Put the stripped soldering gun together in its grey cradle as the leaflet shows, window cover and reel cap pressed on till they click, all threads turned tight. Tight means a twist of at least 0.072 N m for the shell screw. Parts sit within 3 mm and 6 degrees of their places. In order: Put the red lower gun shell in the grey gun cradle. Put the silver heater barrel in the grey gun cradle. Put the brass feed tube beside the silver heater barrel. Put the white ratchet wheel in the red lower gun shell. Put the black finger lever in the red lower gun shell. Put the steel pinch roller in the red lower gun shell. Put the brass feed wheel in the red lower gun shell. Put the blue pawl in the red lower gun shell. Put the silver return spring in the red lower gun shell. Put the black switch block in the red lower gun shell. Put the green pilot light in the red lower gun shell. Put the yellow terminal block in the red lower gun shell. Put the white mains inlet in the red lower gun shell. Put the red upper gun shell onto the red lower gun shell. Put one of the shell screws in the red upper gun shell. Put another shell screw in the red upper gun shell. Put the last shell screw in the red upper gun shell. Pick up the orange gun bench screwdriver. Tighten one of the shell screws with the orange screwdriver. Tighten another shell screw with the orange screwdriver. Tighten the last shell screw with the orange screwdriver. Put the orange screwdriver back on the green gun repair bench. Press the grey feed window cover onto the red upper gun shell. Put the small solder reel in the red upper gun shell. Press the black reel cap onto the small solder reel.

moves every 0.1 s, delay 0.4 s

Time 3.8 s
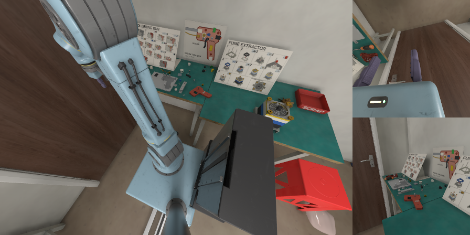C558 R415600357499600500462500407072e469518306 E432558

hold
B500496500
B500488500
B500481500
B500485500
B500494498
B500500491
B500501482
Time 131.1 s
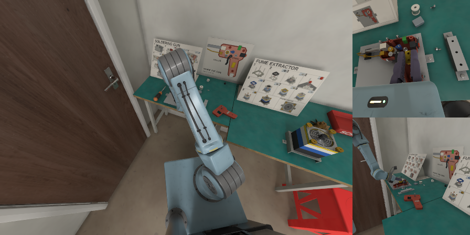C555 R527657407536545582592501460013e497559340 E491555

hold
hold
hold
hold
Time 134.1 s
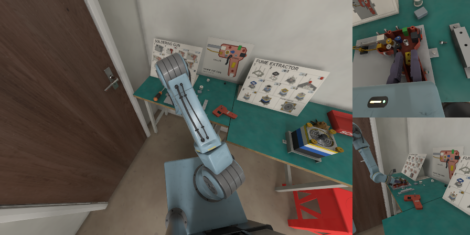C555 R526660407535545582592501460018e497561341 E491555

R532501517491515496500
R532501518491515496500e509510513
R532501522491513498500e519510517
R535502527491512500500e525512520
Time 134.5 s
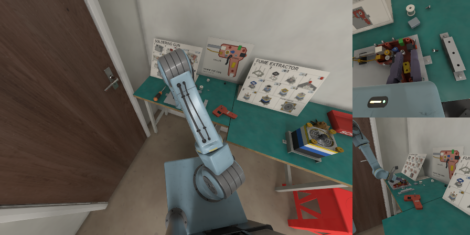C555 R534656411547549573586494449024e499559341 E491555

R535502533493509503500e530514522
R534503541495505507500e541513524
R532503547496501510500
R531503551497498511500
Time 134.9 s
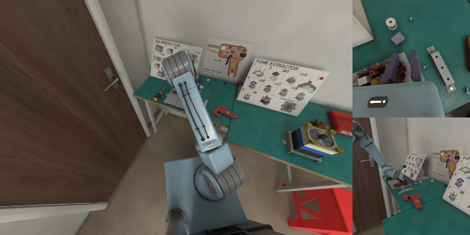C555 R549656420562556554573483434027e506564348 E491555

R529502551499497512500
R525502548500497512500
R523502546500497512500
R517502540499497509500
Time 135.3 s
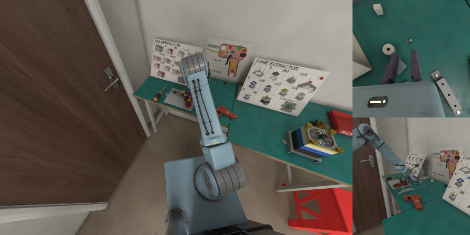C555 R563658439559567546571485431027e527570358 E491555

R510502535499498507500
R504504527500498505500
R501506517
R499504509
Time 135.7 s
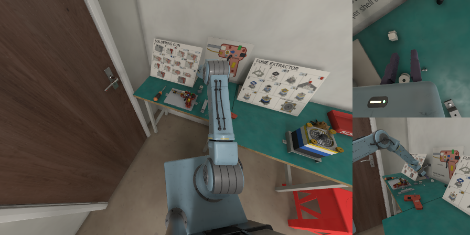C555 R574658459545576547575496434027e549584364 E491555

R498502504500500500500
hold
hold
hold
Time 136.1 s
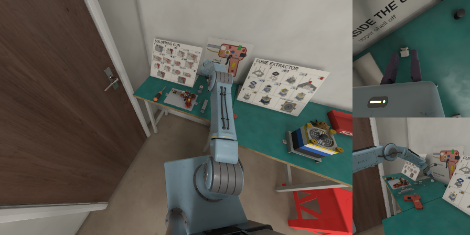C555 R576660469540578547576500435027e553597367 E491555

hold
hold
hold
hold
R500501500
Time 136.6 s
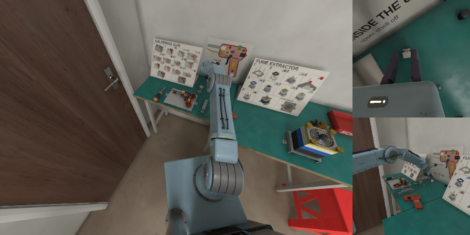C555 R576660470540578547576500435027e553597368 E491555

R500503501
R499505501
R499506501
R499506501
R499506501
R499506501
R499505501
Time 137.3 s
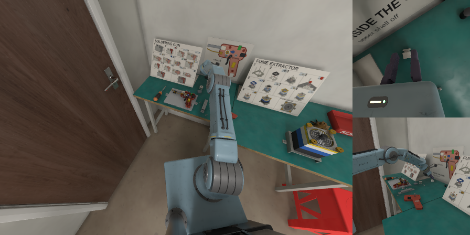C555 R575662470540578548576500435027e553599368 E491555

R499505501
R498505501
R499505501
hold
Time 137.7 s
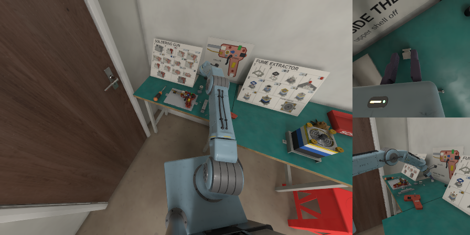C555 R575664471540578547576500435027e552602368 E491555

hold
hold
hold
R500500500500500500473
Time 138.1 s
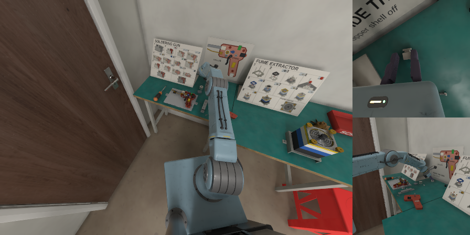C555 R574666471540579547576500435027e552604369 E491555

hold
hold
hold
hold
hold
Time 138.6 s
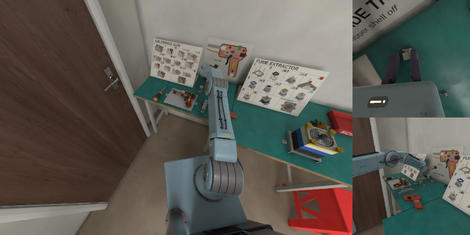C555 R574666471540578548576500435018e552604369 E491555

R501490497
R501481492500501501500
R500481478500507505500
R497489464499514510500
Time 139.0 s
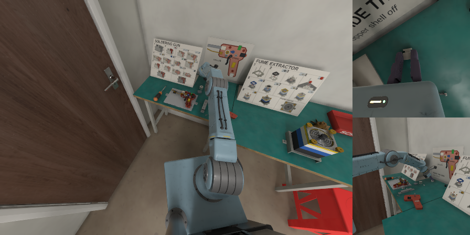C555 R574666471540578547576500435017e552604369 E491555

R488492454499522515500
R479493450498527519500
R474494450497530520500
R475494452497532518500
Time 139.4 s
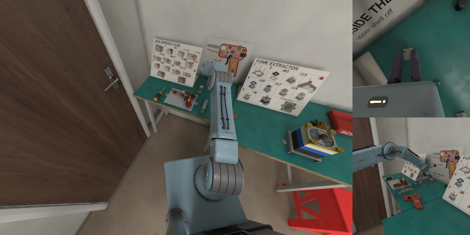C555 R574659462539581544569506428017e553587365 E491555

R475495456496532516500
R475496459495532515500
R475496462494533514500
R475497464493533512500
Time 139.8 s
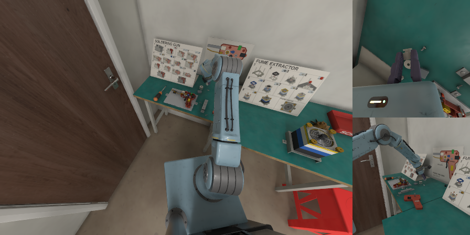C555 R565657441530592527529518406017e551569358 E491555

R476497466492534510500
R476497468491534509500
R476498470490534507500
R477498471489534506500
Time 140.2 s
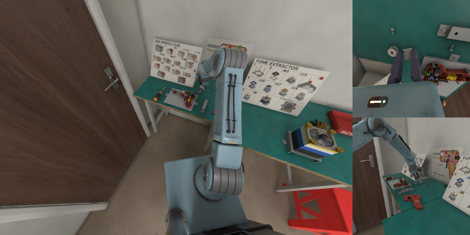C555 R554655424518598508478512403017e549560353 E491555

R477498473488534504500
R477498475487534502500
R476499476486534500500
R476499479485533499500
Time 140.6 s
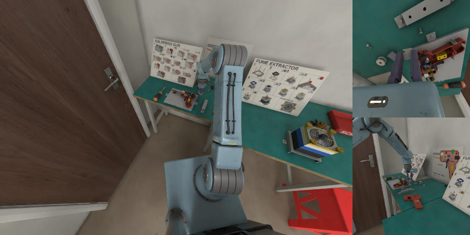C555 R545654411506599488433495426017e546557351 E491555

R476499482484532497500e492508505
R475500485483532496500
R475501488483531494500
R475502490482530493500
